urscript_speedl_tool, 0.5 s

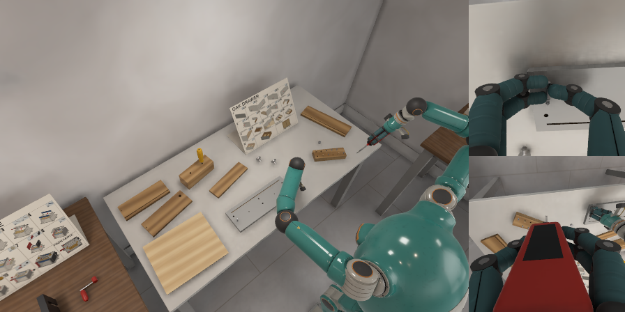R 631 1068 891, -34 94 8, -76 -22 -61, 35, tips 0 -27 144, 12 25 146, -12 26 146. L 271 1372 796, 0 100 0, -86 0 -51, 0, tips 0 10 129, 12 -7 131, -12 -7 131. Base. Camera 1403, -1 80 60, 100 2 0

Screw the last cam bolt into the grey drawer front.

speedl(in_tool([0.000, 0.000, 0.000, 0.00, 0.00, 0.00]), a=5) # right
rq_move(214) # right
set_thumb([0.000, 0.000, 0.000]) # right
set_index([0.000, 0.000, 0.000]) # right
set_middle([0.000, 0.000, 0.000]) # right
speedl(in_tool([0.001, 0.000, -0.069, 0.00, 0.00, 0.00]), a=5) # left
rq_move(254) # left
set_thumb([0.000, 0.000, 0.000]) # left
set_index([0.000, 0.000, 0.000]) # left
set_middle([0.000, 0.000, 0.000]) # left
set_base([0.000, 0.000, 0.000])
